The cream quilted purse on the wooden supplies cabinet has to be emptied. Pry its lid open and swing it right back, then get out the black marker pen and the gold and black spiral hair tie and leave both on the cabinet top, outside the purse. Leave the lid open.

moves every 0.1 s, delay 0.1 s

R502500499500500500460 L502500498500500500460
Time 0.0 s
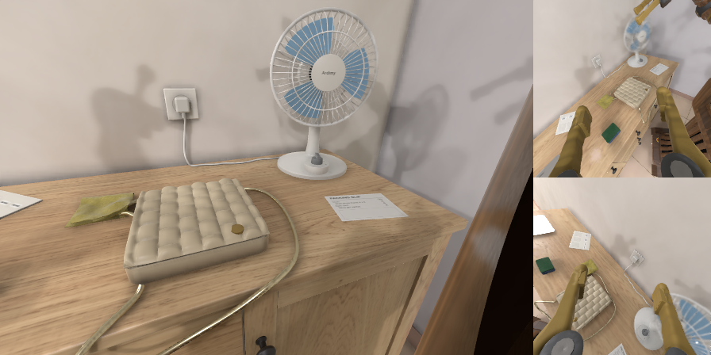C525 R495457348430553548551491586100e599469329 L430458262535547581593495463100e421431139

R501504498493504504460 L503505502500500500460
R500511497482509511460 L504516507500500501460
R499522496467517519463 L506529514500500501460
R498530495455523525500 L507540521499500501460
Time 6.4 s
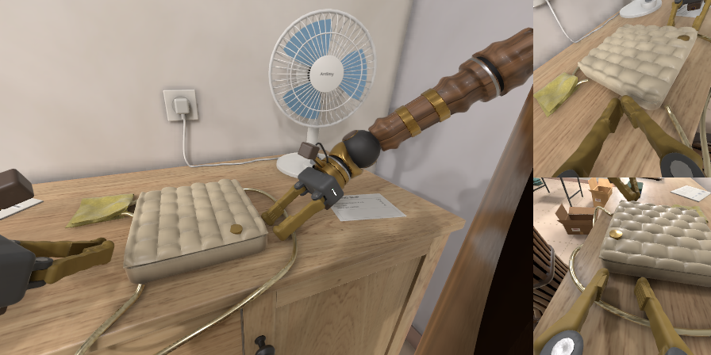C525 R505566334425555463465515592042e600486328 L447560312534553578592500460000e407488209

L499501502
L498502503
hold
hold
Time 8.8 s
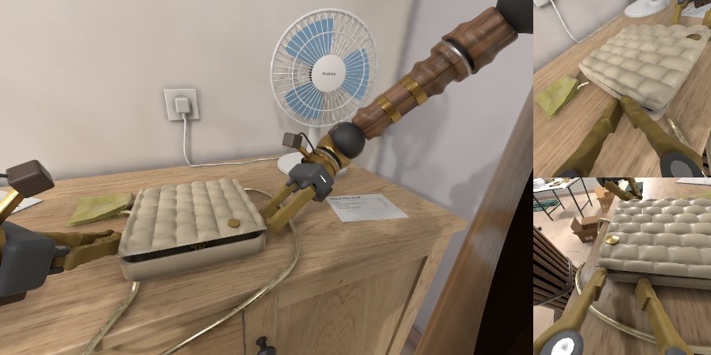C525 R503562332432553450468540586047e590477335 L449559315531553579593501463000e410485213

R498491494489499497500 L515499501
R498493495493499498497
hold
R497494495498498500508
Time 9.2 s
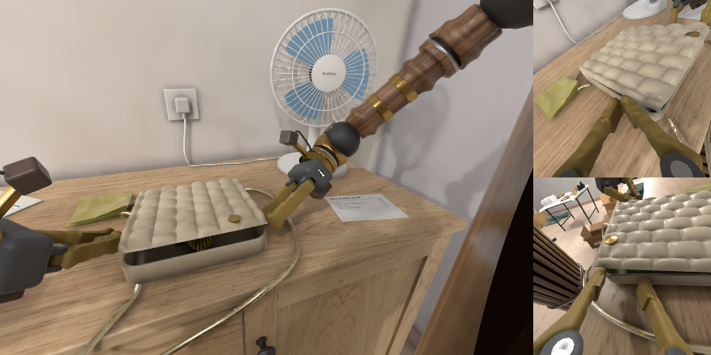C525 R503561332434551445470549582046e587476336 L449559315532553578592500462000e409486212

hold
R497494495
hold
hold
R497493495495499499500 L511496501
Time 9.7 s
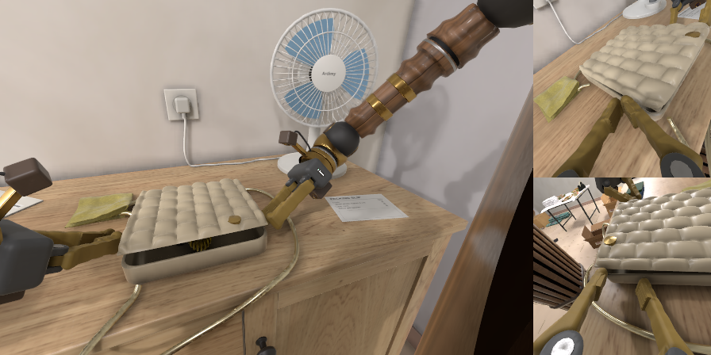C525 R503561332434551445470549582047e587476336 L449559315532553578592500462000e409486212

R498491496492499498503 L509493501
R499490497495500499500 L508492501
R500489499503502500506 L508493501
R500488500509504502500
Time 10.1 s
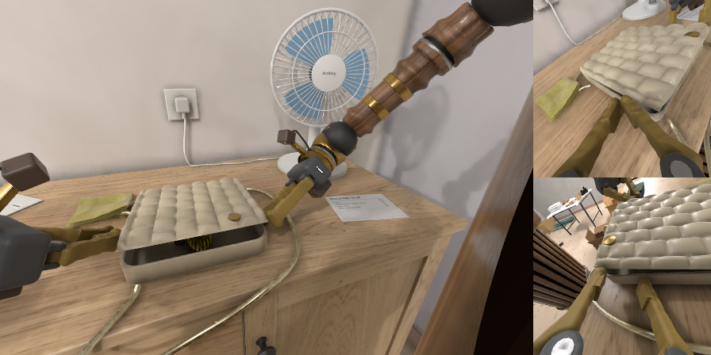C525 R503560332435549443471554579053e586475336 L449557315533553578592500461000e409484212

R501488501513505503500 L509495500
R501486502516504504500e510492494 L509495500
R501485501518503505500e507488495 L509495500
R501484501520501507500e507488495 L509494500
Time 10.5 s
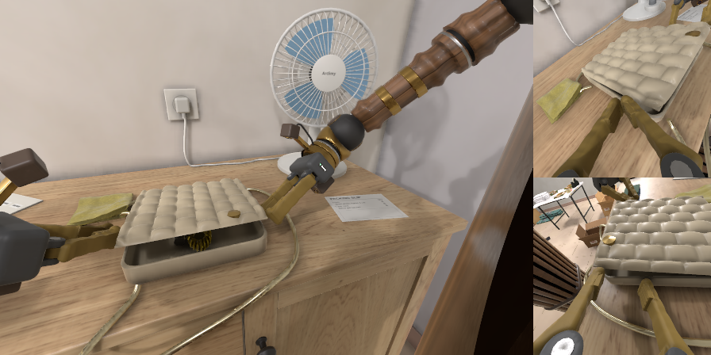C525 R503558333431555452472540587054e593475333 L449556315532553578592500461000e409483212

R501484499519500508500e507492495 L509494500
R500485498515497507500 L509494500
R500486497510494506500 L509494501
R502489498508489506500e493505505 L508494501
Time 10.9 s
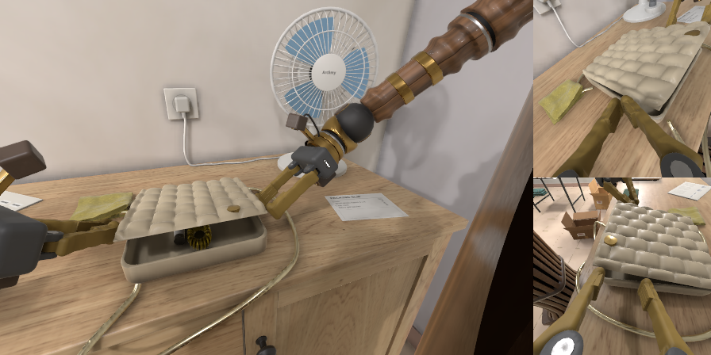C525 R502555334429557460467523591054e595471331 L449554315533553578592500461000e409482212

R503491498509486507497e490509507 L508493501
R504492496511488507500e495507504 L508494502
R504492493513493507500e502507499 L508495502
R503493491513498507500 L508495502
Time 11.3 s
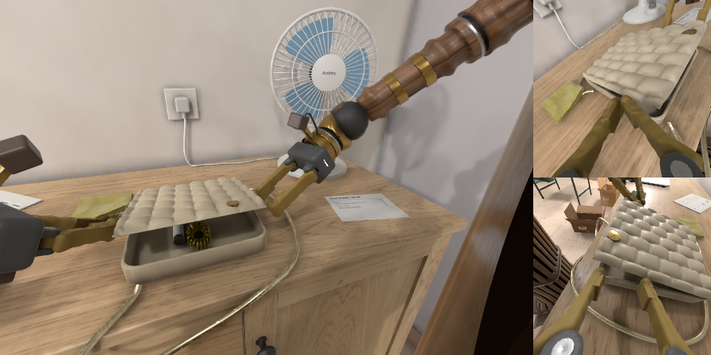C525 R502555336429557459457511590051e595473331 L448553315533553578592500461000e409481212

R503494490513501506500 L509495502
R502495489511504505500 L509495502
R501494490509507505500 L508496502
R499493490507509505500e499498500 L507496502
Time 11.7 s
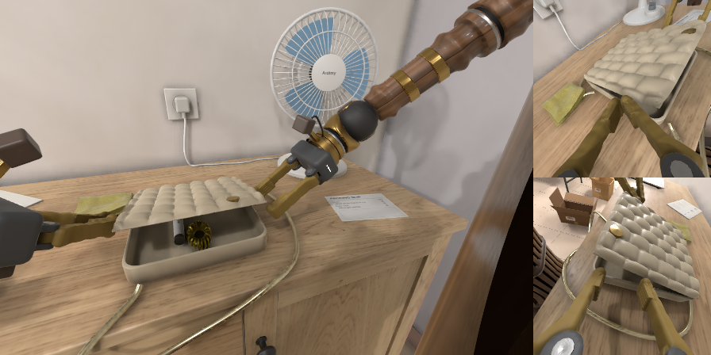C525 R502555336425559471463498593051e597469330 L449552316533553578592500461000e409479212

R498493490506510505500e496496502 L507496502
R498493490504511504500e492495504 L507496502
R497493490502511504503e492496505 L507496502
R497492490501510504500e492499505 L507496502
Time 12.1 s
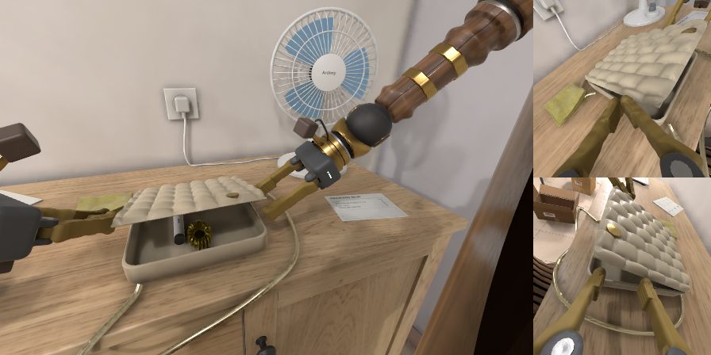C525 R501555335420558485476492597054e598467329 L448550316533553578592500461000e409478212

R496491490501510504500e495502504
R495492488501509504500e496507504 L507497502
R492491490501510503500e499512503
R489487496501511504500e499513503 L506496502
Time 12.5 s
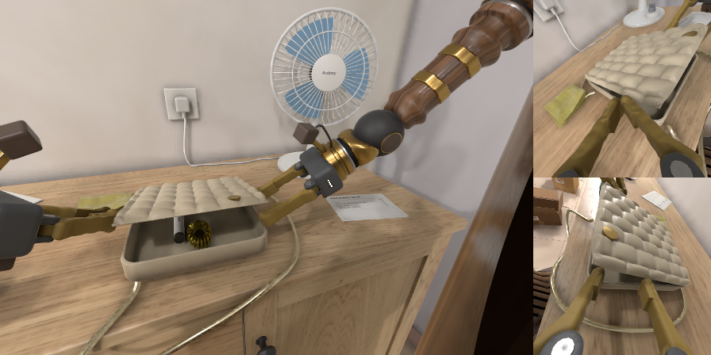C525 R501556334418557495489493599054e598467329 L449550317533553578592500461000e410478213

R490485498501511503500 L505496501
R494490494499509501500
hold
hold
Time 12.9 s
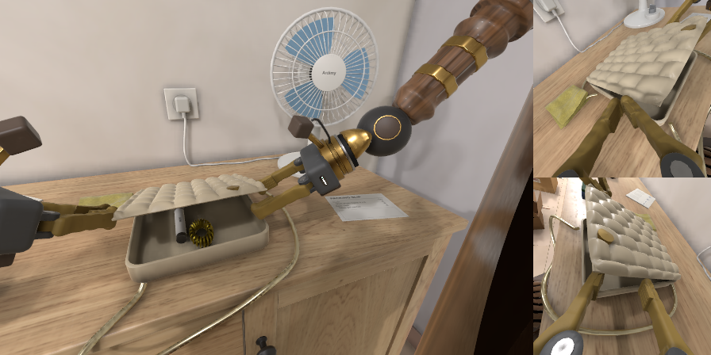C525 R499553335418556506502493600055e596464329 L449549317533553578592500461000e410477213

hold
hold
hold
hold
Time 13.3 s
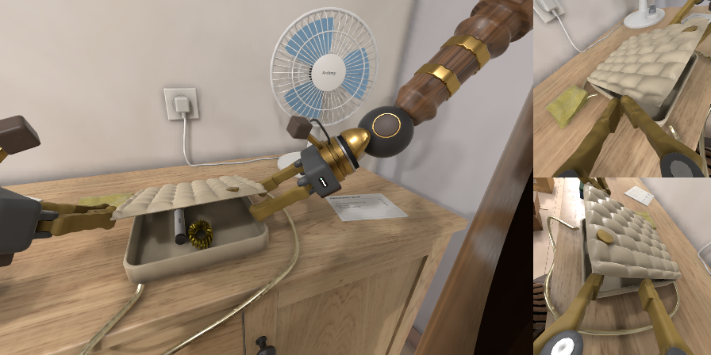C525 R499553334418556506503493600055e596464329 L449549317533553578592500461000e410477213

R499491500507502501500 L501497499
R500486503513505500504 L496495495
R500478506518506499500e467473511 L490490488499498501500
R499471510518505498500e461463509 L485486478497495501500
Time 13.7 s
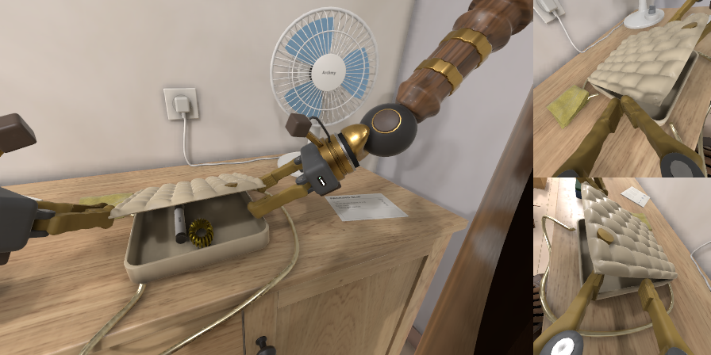C525 R498550335418555515508484598059e592459330 L447548316533553578592500461000e409476212

R496460515515501499500e460453502 L479479467495491502500
R490451520509497501497e465449494 L477475458493488502500
R486447527501495504500e476455488 L477475459493488503500
R483449534494496505496e486468488 L481479465494490502500
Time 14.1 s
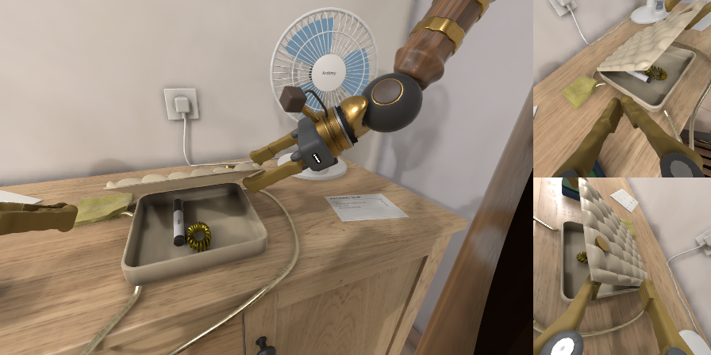C525 R495537341418553521507472596056e583443328 L441542305524558578596500471000e408462205

R482455541488498505500e485480493 L488486477496493502500
R480462547485501503495e469482500
R476473550483502501500e450486509
R470485550484503499494e434494516
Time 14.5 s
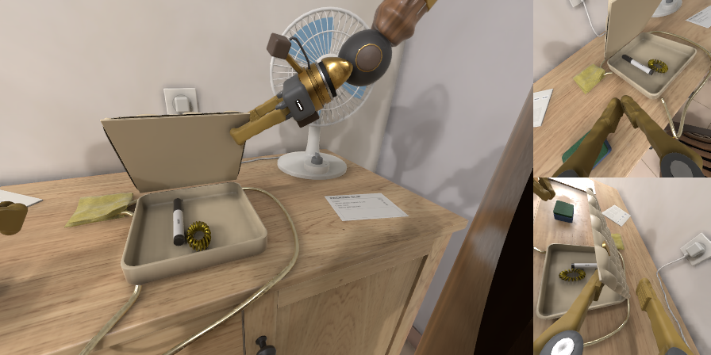C525 R488524355415551513507486599048e578434324 L437538299518561577597500476000e408454202

R465499548486503499500e429507522
R465510546489504499500e429519525
R469517542490507500500
R474520538490509501509
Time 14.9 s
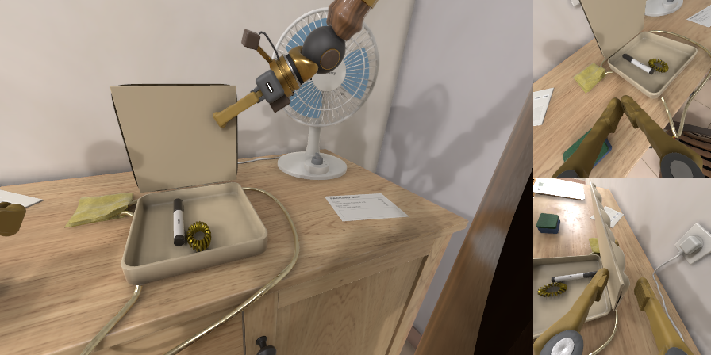C525 R478525371417554509510499599042e561435330 L437538299518561577597500477000e409454202

R479519533488513502500
R482518528485516503515
R484517525483517504500
R485518523482518504507
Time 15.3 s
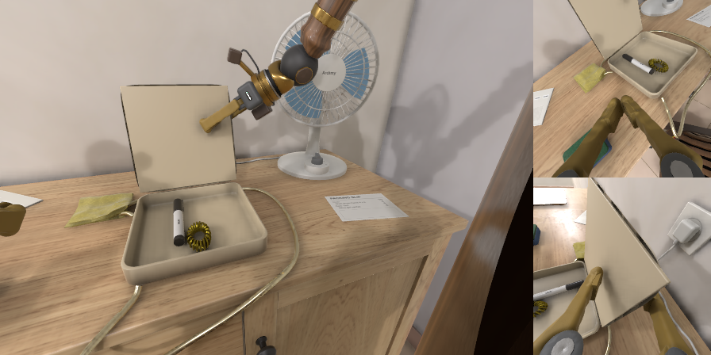C525 R470531381417554513524514596059e552443334 L437538299518561577597501477000e409454202

R486519522482518505500
R486520521482518505505
R488520519482518505500 L501499499
R490520518482518506500
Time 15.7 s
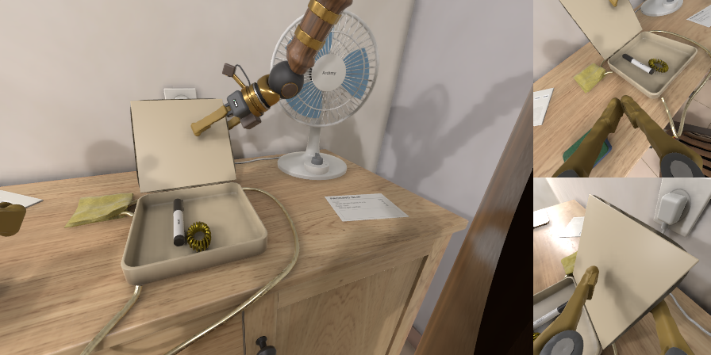C525 R465538388417553518540534585071e545450337 L437538299518562577597500477000e409454202

R493520516482517506500
R495520515482517506500
R496520514482517507500
R497521513482517507500
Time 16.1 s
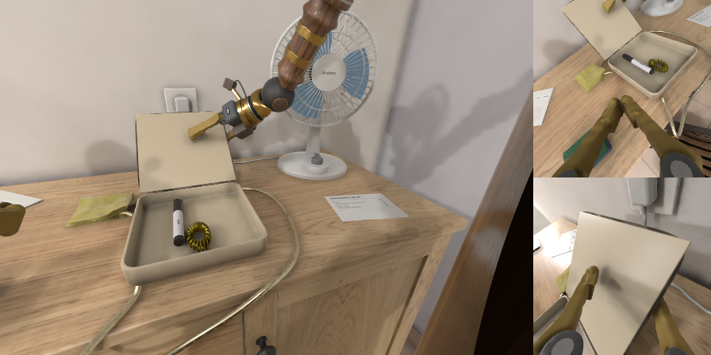C525 R462544393417552522551552568071e541457339 L437538299518562577597500477000e409454202

R499522512482516507500
R501522511482516508497
R503523509482515508500
R505522507482514509494
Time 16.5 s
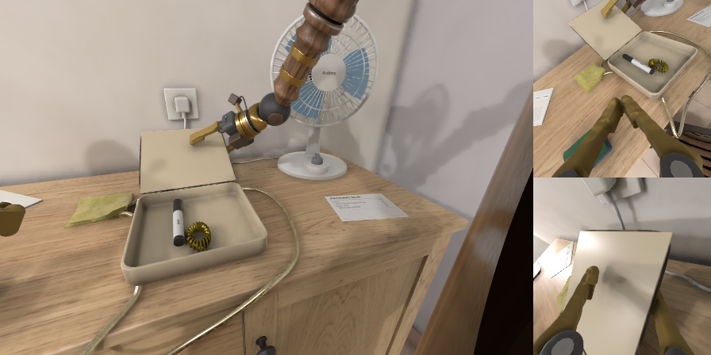C525 R461551398417550526556568547068e539466341 L437538299518562577597500476000e409454202

R506518505485511507500
R506514503489509506500
R505509501492506504500
R504506500494505503500
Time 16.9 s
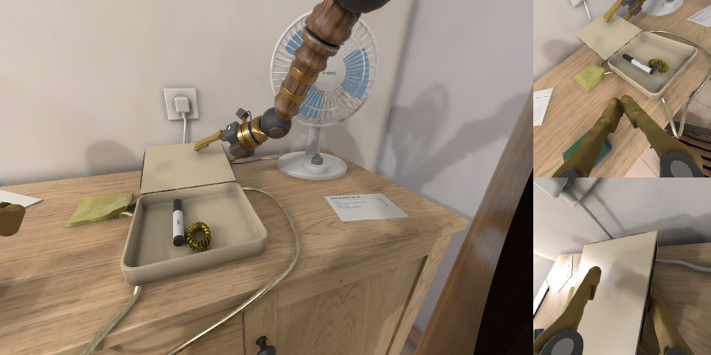C525 R462557399416547528554578530064e539472341 L437538299518561577597500476000e409454202

R504504499
R503501499
hold
hold
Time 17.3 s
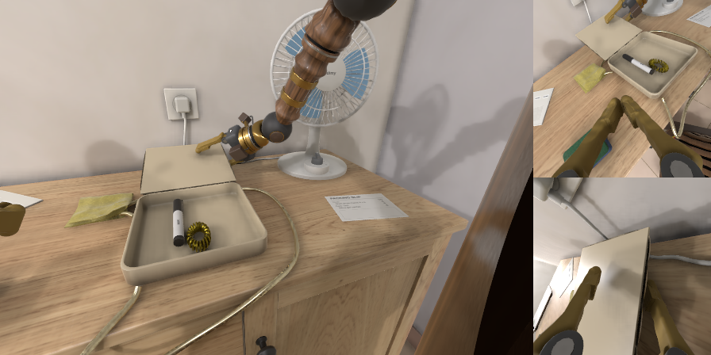C525 R463558400416547528554580526064e539473342 L437538299518561577597500476000e409454202

hold
hold
hold
Re484511497 L503498498
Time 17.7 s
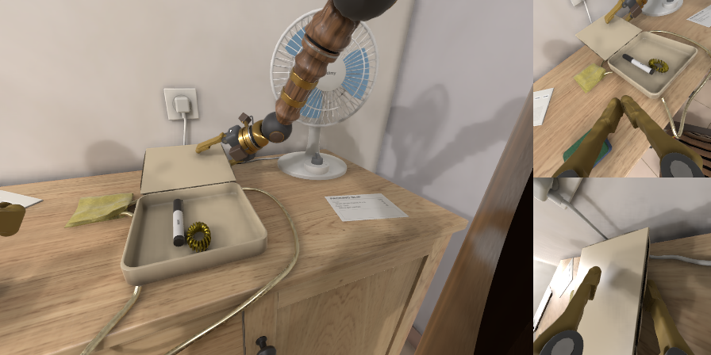C525 R463558400416547528554580526064e539473342 L437538299518561577597500476000e409454202

R503498497 L504498498
hold
hold
hold
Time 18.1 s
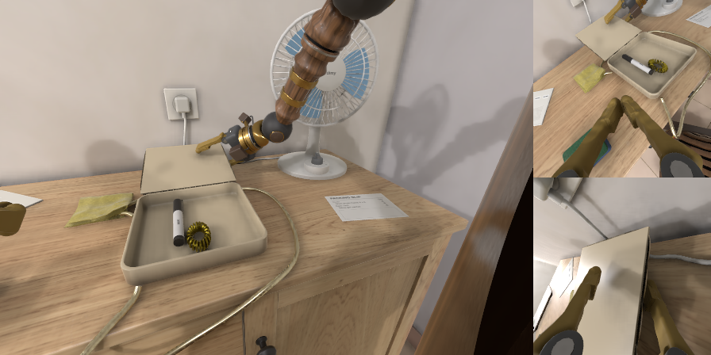C525 R463558400416547528554580527064e538473342 L438538299518561577597501477000e409453202

hold
hold
Le495514500
Le493518498
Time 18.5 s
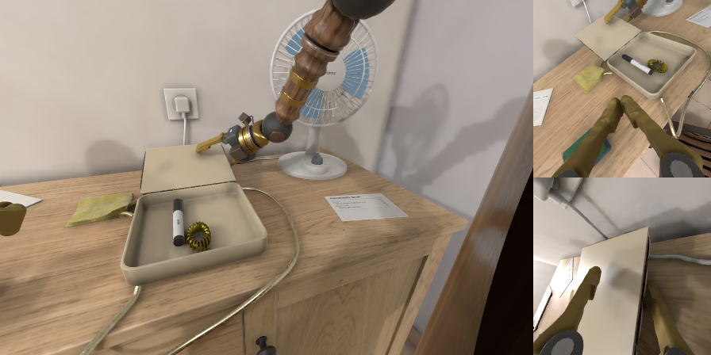C525 R463558400416547528554580527064e538473341 L438538299518562577597501476000e409454202

Le491522496
Le491524496
Le491524495
Le491524494
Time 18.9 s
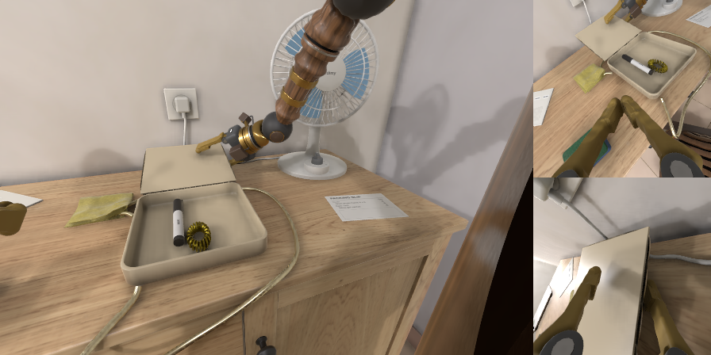C525 R463558400416547528554580527064e538473341 L438538299518562577597501477000e405459199

Le492526495
L502500498e492527494
L503500498500500500540e493528494
R509498496 L507503504499498500540e497531504
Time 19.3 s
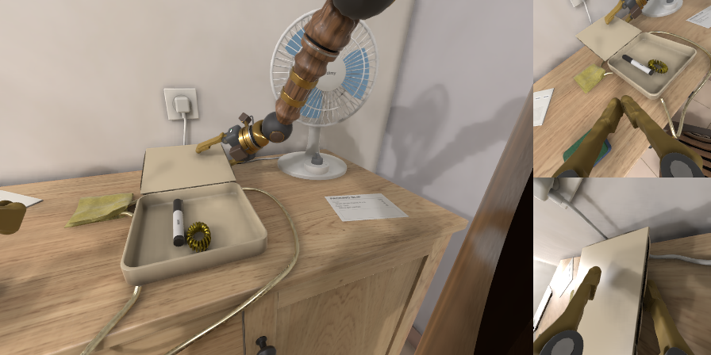C525 R463558400416547528554580527064e538473341 L438538299518561577597500477004e402467194

R517498493500500499500 L513506513499494500538
R526498491499500498500 L520509525498489500500
R532499489499500497500 L527512535498484500500
R534498488500500496500 L531514541498481500500
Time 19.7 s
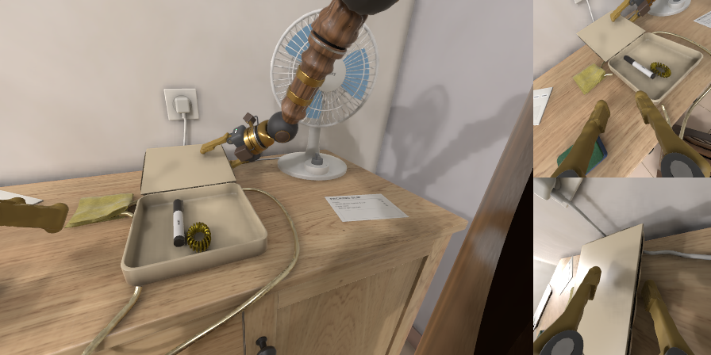C525 R468558398417549528555579526064e543470342 L442540306511563577599500486042e403478200

R533494485501499496500e508491500 L533515544498479500500
R527484479505497494500e509479497 L534515545498479500500
R520472471510494492500e510469494 L534515546498479500500
R514464465515491490500e510462491 L534515546498479500500
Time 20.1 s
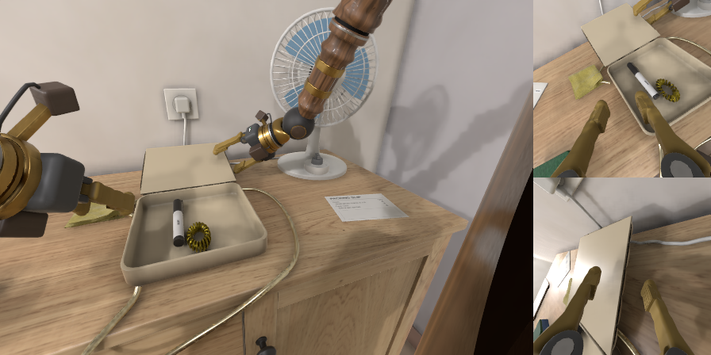C525 R477555393419552528559575530064e551462341 L451545320495565576600499507042e414487218

R513461463517489489500e508461489 L534515545498479500500
R514466465519488489500e502463488 L531512539499481500500
R516473468519488489497 L526510532499484500500
R518481472519488489500 L518506521499489501500
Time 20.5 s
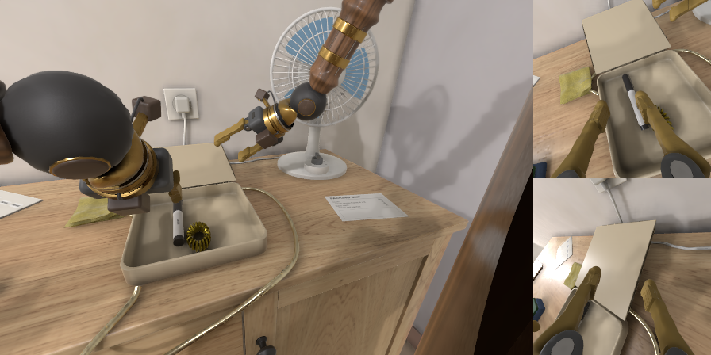C525 R481544382422556529562560550064e557448337 L461550333480567572596499528042e431493234

R520488475519489488500
R522493479519489488500 L505500504500497501500
R524496481519489488500
R525498482519488489500
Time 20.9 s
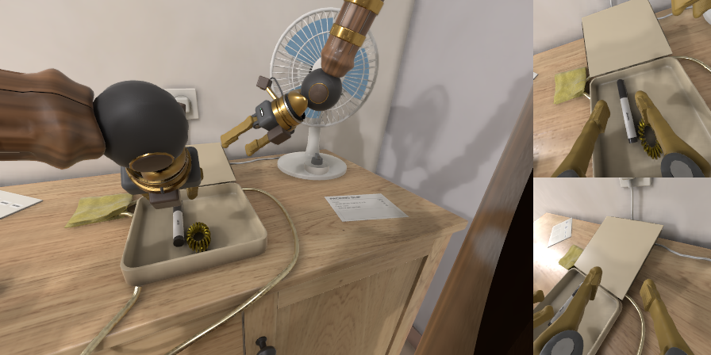C525 R487542376426559532561540568061e554440333 L463551337475567570594500533042e436494237

R526499483519488489500
R526500484519488489500
R526500484519489489500
R524500485518490489500
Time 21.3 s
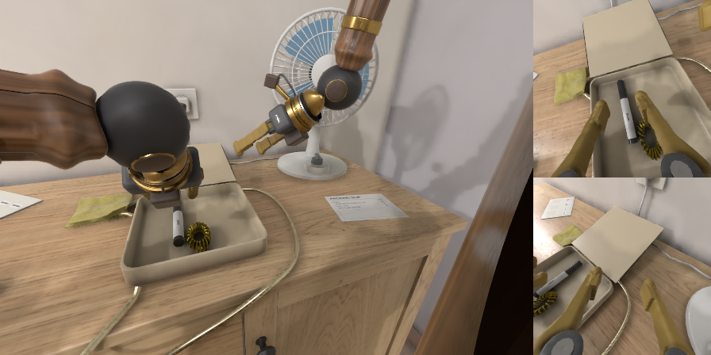C525 R495542371429561535555518581061e550436330 L463551337475567570594500533042e436494238

R522500486516491490500
R516499490512493493500
R510499494
R506499497503498498500
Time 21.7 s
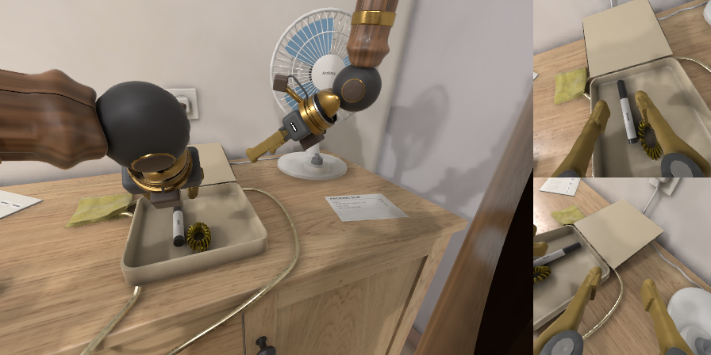C525 R500542367431561538549501587061e546434328 L463551337475567570594500533042e436494238

hold
hold
R501499499
hold
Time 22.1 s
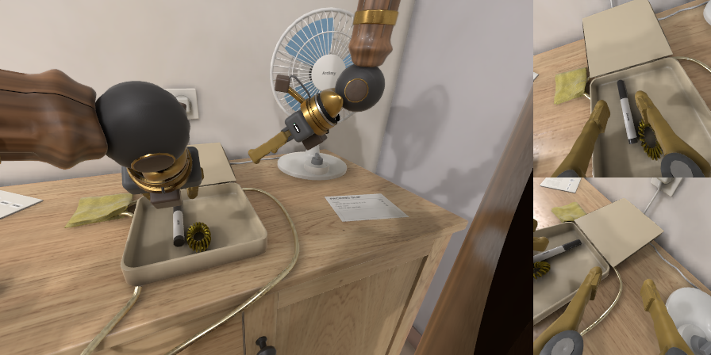C525 R501542367431562539549500587061e546433328 L463551337475567570594500533042e436494238

hold
L501500498
L500500498
hold
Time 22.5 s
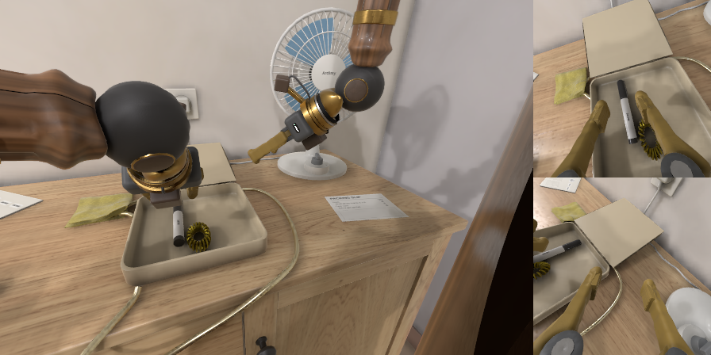C525 R500542367431562539549500587061e546433328 L463551337475567570594500533042e436494237

hold
hold
L499507502500500500494
L498514506500499500500
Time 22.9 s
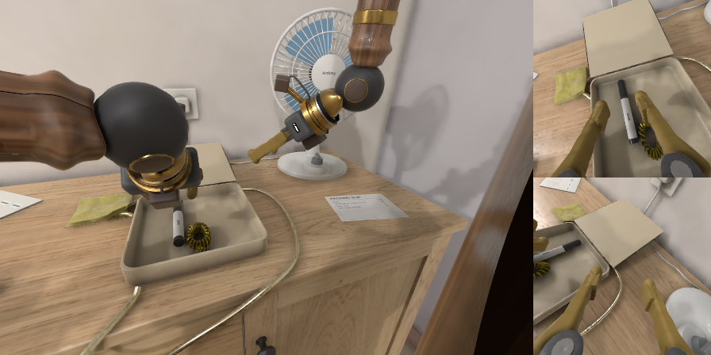C525 R500542367431562539549500587061e546433328 L463551337475567570594500533041e436494237

L497521508
L497523508
L497524506
L498522504
